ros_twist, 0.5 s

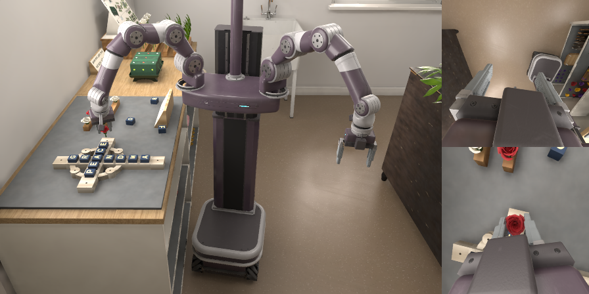R 260 -537 104, -37 -22 -90, -55 84 2, 37. L 398 503 160, 0 0 -100, 0 -100 0, 94. Base. Camera 1554 223 932, -82 -15 -55, -18 98 0

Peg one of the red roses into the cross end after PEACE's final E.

right_twist: {linear: {x: 0.000, y: -0.001, z: -0.003}, angular: {x: 0.00, y: 0.00, z: 0.00}}
right_gripper: {position: 0.036}
left_twist: {linear: {x: 0.000, y: 0.000, z: 0.000}, angular: {x: 0.00, y: 0.00, z: 0.00}}
left_gripper: {position: 0.094}
cmd_vel: {linear: {x: 0.000, y: 0.000}, angular: {z: 0.000}}
